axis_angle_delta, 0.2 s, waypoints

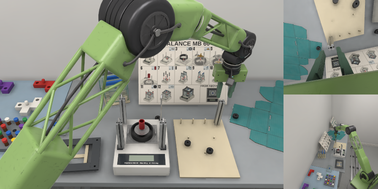R 957 -285 163, 0 0 -100, -54 84 0, 34. Base. Camera 141 -451 814, 64 44 -64, 56 -83 -1

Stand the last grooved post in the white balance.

position: -0.1 0.1 -1.4; rotation: 0.14 0.97 -0.18 0.1
base: 0.0 0.0 0.0
